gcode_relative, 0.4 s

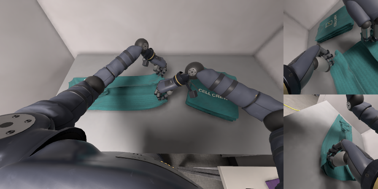R 446 1 83, -1 0 -100, -29 96 0, 0, tips 17 45 121, 23 59 127, 3 57 125, -13 51 121, -27 53 110. L 616 56 84, 1 -5 -100, -29 96 -5, 0, tips 19 -46 121, 23 -59 126, 4 -55 125, -13 -50 121, -27 -52 109. Base. Head 17 57. Camera 117 21 601, 52 16 -84, 29 -96 0

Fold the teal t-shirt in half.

T1 M100 (thumb) 0.7 1.1 -0.4
T1 M100 (index) -0.3 -1.0 -0.9
T1 M100 (middle) 0.2 -1.1 -0.6
T1 M100 (ring) 0.0 -1.2 0.0
T1 M100 (little) -0.1 -1.0 0.0
